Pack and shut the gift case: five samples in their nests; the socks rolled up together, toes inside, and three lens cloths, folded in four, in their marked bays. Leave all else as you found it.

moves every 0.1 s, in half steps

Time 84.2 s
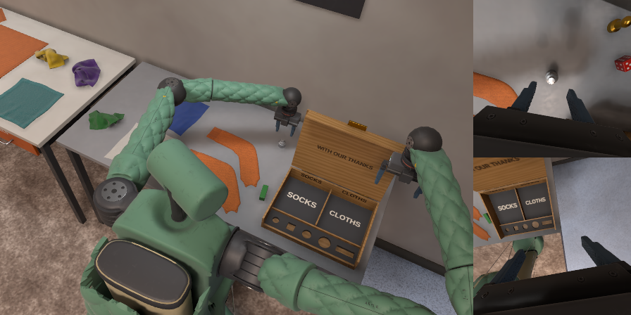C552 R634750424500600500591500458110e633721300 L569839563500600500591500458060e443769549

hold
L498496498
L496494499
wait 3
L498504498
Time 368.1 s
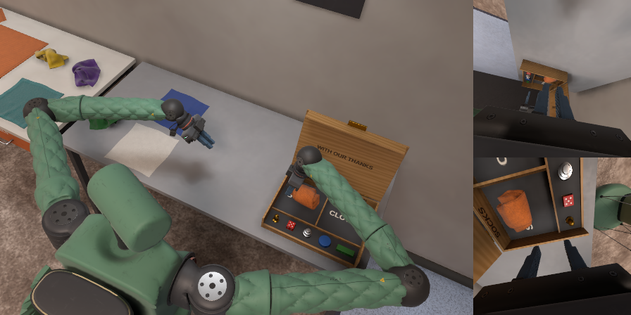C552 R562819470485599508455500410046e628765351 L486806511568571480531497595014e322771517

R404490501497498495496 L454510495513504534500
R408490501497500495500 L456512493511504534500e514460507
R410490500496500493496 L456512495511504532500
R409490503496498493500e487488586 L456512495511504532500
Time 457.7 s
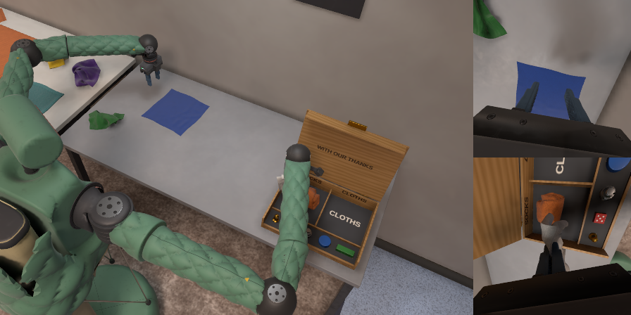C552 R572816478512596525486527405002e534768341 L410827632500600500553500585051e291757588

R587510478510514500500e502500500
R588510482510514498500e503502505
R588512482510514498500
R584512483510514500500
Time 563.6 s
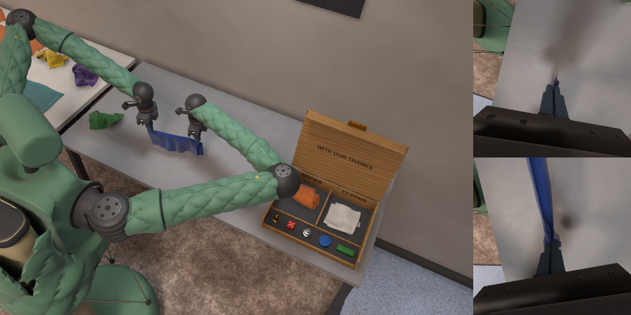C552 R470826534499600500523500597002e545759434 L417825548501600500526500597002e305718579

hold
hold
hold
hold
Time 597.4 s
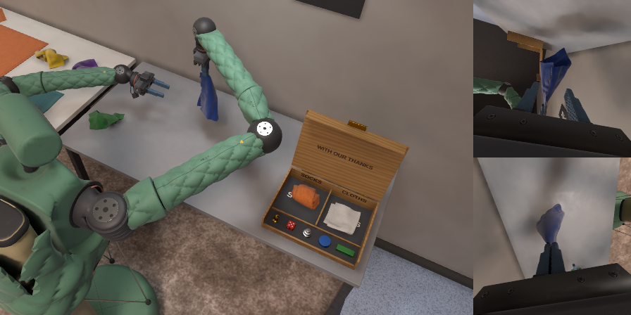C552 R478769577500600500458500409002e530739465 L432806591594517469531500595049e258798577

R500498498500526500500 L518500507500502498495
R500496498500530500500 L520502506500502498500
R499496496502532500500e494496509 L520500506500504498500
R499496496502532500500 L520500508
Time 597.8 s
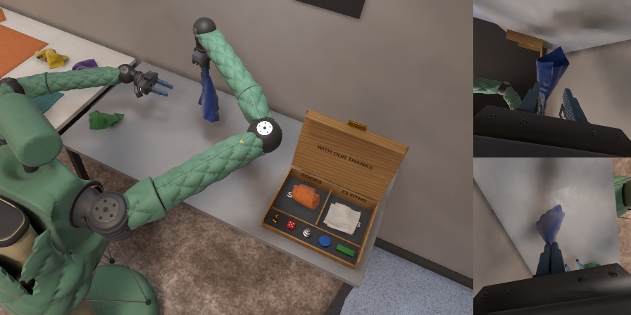C552 R478769577500600499443500418002e530739464 L435806593593516468532500595044e262801578

R499496496500534500500 L522498508500502498495
R500496498500534500500 L522498508500502498500
R500498498500536500500 L522500508500504498500
R500498498500534500500 L522500508
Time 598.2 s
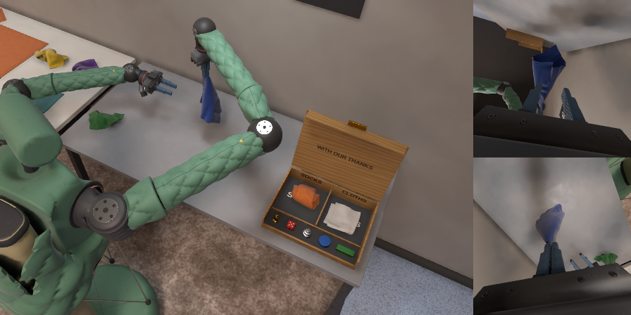C552 R478769577500600500422500437002e530737464 L441807595593514465535500594039e268803579

R499498496500534500500 L520502506500502498496
R497496496500534500500 L519500504500504498500
R497496496500534500500 L521500502e540512506
R500496498500534500500 L523500503500502498500e540510506
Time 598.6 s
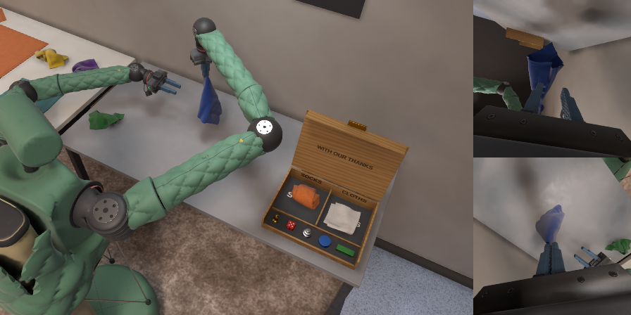C552 R478769577500600500409500458002e530737464 L445807596592513463537500593035e273805580

R500496498500534500500 L523500503500502498497
R500496498500534500500 L522502499
R498496498500534500500e492496512 L520500500500502500500
R498496498500534500500 L520500498500502498500
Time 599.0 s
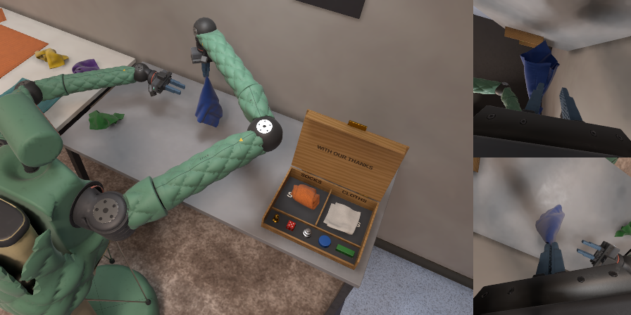C552 R478769577500600500402500478002e530735463 L449808597592512462538500592032e278806581

R498496498500534500500 L522498496500502498497
R497498496500534500500 L522500498
R497498496500534500500 L524500497500502500500
R500496498500534498500 L524502495500502498500
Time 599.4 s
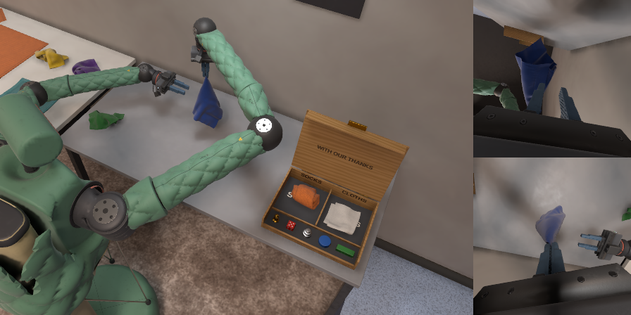C552 R478769577500600500400500505002e530734463 L455809597591511460540500592029e284807581

R500496498500534498500 L522500496500502498497
R498496498500532500500 L518500498500502498500
R497498496500528500500 L518498496
R498496498500522500500 L513500495
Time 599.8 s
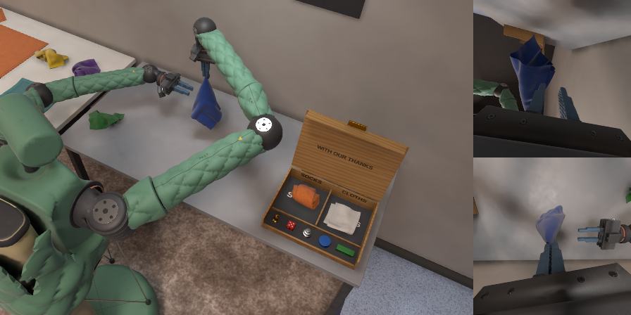C552 R478769577500600500403500526002e530733463 L459810597590510459542500591026e289809581

R498496498502516500500 L508498498
hold
L500496498
hold
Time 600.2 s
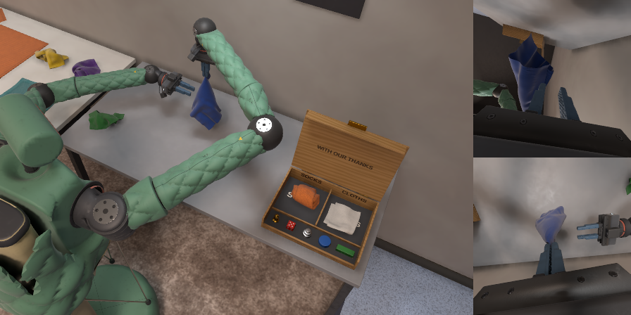C552 R478769577500600500406500535002e530733463 L461810596591510459541500591026e290810581

hold
L498496498500502500500
hold
R496496499
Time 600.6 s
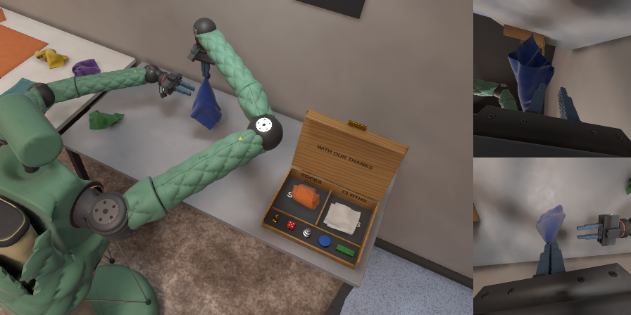C552 R478769577500600500406500535002e530733463 L461810596590510458542500591026e290810582

hold
hold
hold
hold
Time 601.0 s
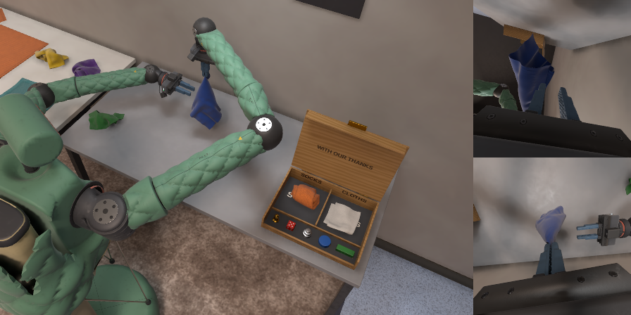C552 R478769577500600500406500535002e530733463 L461810596590510458542500591026e290809582

hold
hold
hold
hold
hold
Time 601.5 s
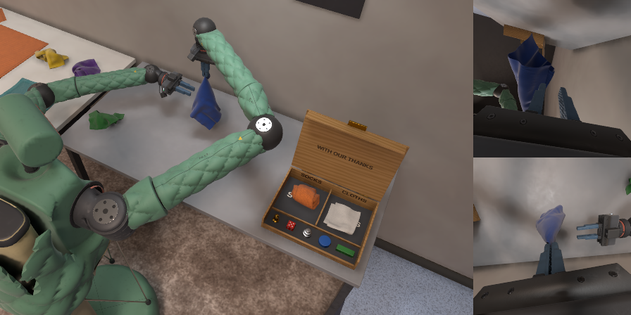C552 R478769577500600500406500535002e530733463 L461810596590510458542500591026e290810582

hold
hold
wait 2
L504498497
L509496494500500500497
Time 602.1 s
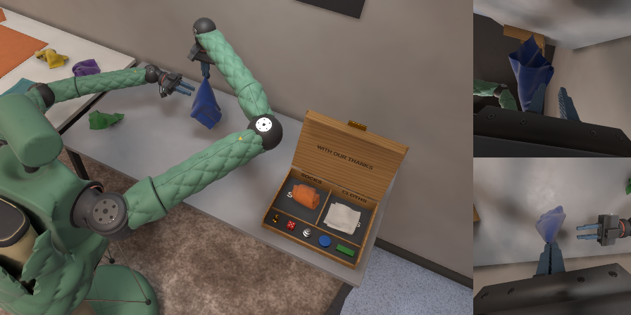C552 R478769577500600500406500535002e530733463 L461810596590510458542500591026e290810582

L516496490
L522496487
L526496487
L528496486500498500496
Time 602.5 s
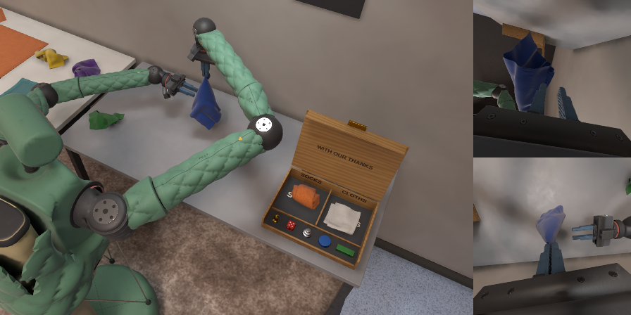C552 R478769577500600500406500535002e530733463 L465810595590510458542500591023e294810582

L530496486
L527498484
L528496486e541504500
L528498486e541502500
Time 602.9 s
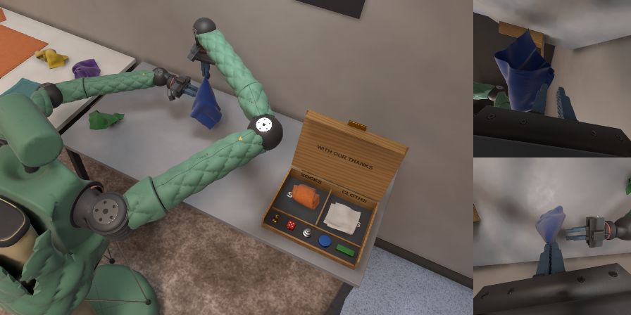C552 R478769577500600500406500535002e530733463 L472810592590510459542500591019e300809582

L529498484
L527498484500500500497
L528496486502500500497
L526496487
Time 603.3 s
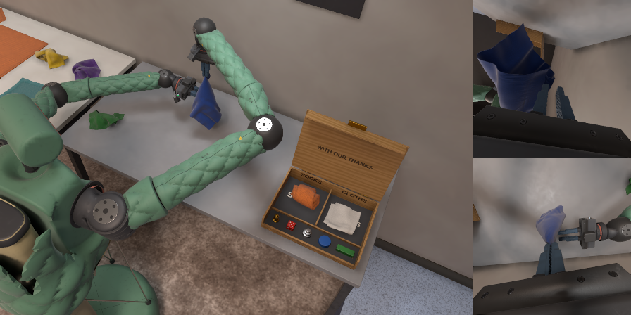C552 R478769577500600500406500535002e530733463 L479810589590510458542500591016e305809582

L524498487
L520498488
L516500489
L514498491
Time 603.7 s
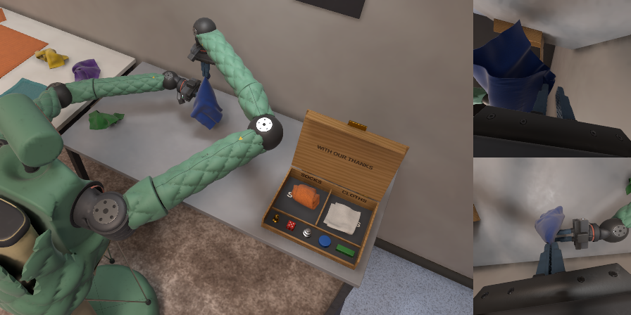C552 R478769577500600500406500535002e530733463 L484810586590510458542500591016e310809582

L512498491
L509498492
L507498493
L505498495
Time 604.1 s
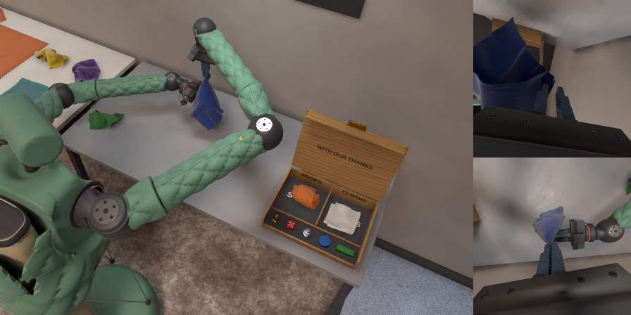C552 R478769577500600500406500535002e530733463 L486811585590510458542500591016e312809582

hold
hold
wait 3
L494494499
hold
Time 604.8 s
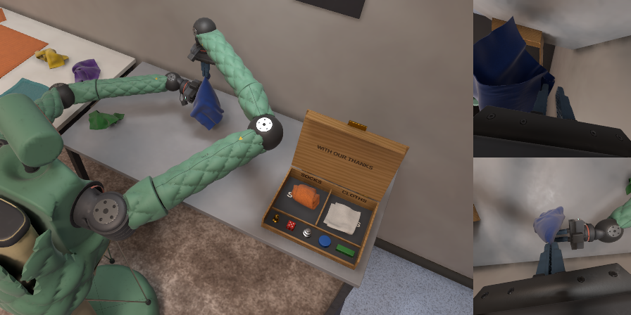C552 R478769577500600500406500535002e530733463 L486811585590511459542500591016e312809582

L496496501
hold
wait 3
L498498498
L496502499500500500503
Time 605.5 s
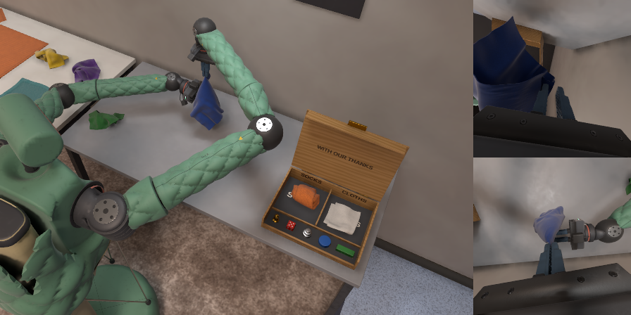C552 R478769577500600500406500535002e530733463 L486811585590511458542500591016e312809582

L495508497
L497512496500500498504
L497514496
L497512496500500500504
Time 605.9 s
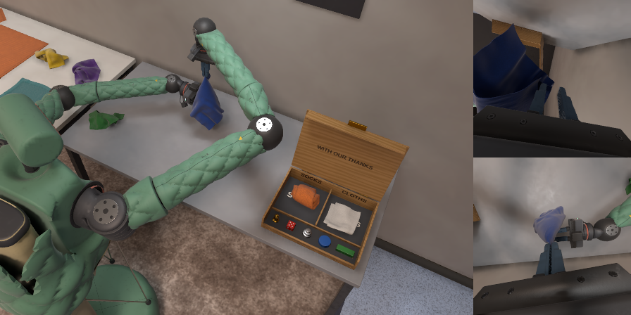C552 R478769577500600500406500535002e530733463 L486814585590510458542500591023e312812581

L495508497
L495508495500500500504
L495508495
L495504495
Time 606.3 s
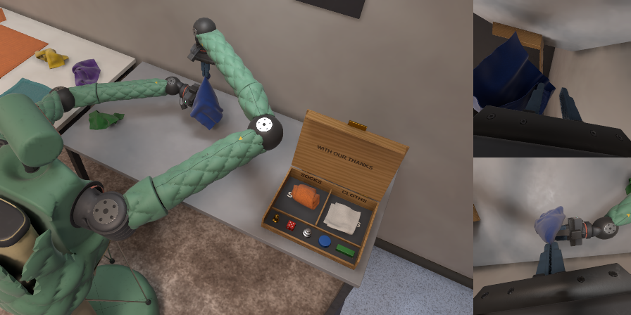C552 R478769577500600500406500535002e530733463 L486817584590510458542500591031e312813580

L497502495
L497502496500500500504
L497500496
hold
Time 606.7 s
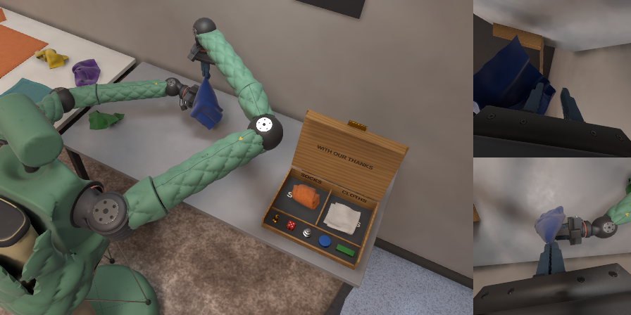C552 R478769577500600500406500535002e530733463 L486818584590510458542500591035e312814580

hold
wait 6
L488498502
R496498499500498500500 L479498506500500500497e498506498
L466496513e485506499
